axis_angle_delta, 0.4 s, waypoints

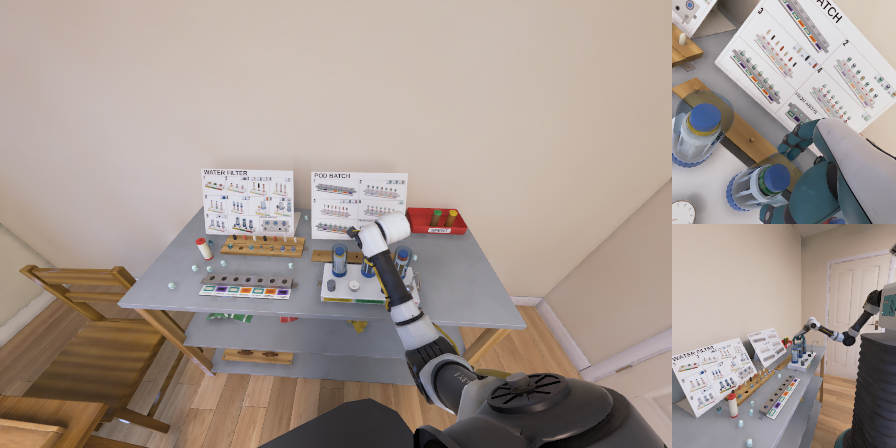R 518 -349 154, -1 -1 -100, 95 -30 0, 60, tips 15 9 124, 24 84 126, 6 85 125, -10 40 65, -22 40 59. Base. Head -22 40. Camera 70 -36 723, 71 -29 -64, -38 -93 0

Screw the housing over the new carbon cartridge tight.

position: -0.2 0.0 0.0; rotation: 0.01 0.00 1.00 50.9; gripper: 6.0; thumb: 0.0 0.0 0.0; index: 0.0 0.1 0.0; middle: 0.0 0.0 0.1; ring: 0.0 0.0 0.0; little: 0.1 0.0 0.0
base: 0.0 0.0 0.0
head: -0.1 0.0
